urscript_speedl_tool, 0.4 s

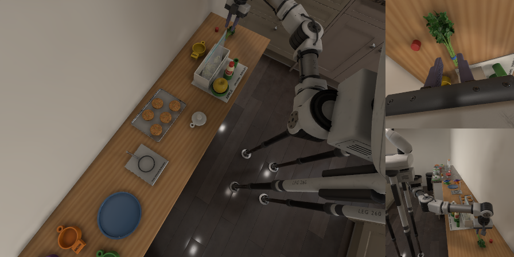R 222 708 812, -16 97 -20, 78 0 -62, 29. Base. Camera 1700, 3 95 32, 100 -3 0

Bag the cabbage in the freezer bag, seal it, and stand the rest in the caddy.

speedl(in_tool([0.010, -0.002, 0.108, -0.05, 0.02, -0.20]), a=5)
rq_move(196)
set_base([0.000, 0.000, 0.000])
